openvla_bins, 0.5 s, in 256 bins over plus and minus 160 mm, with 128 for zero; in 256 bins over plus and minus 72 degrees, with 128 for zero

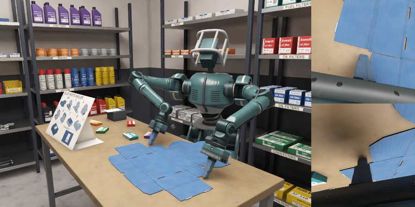R -28 218 1369, -42 90 -9, 52 15 -84, 0. L 203 289 1003, -40 91 -9, -53 -16 83, 0. Base. Camera 1303, -1 -98 -20

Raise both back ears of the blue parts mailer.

132 129 120 128 128 128 1 123 126 135 128 128 128 0 128 128 128
